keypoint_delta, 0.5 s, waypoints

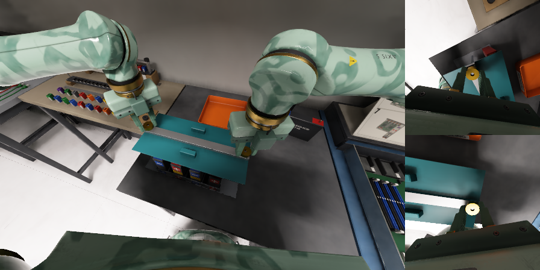R 112 303 178, 0 100 0, 100 0 7, 29. L -164 303 268, 0 100 1, 82 0 57, 28. Base. Head 4 53. Camera 454, 0 80 60, 100 0 0

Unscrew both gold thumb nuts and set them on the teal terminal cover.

R500499500541501486459501516 L500501500459499491542499505 B500500500
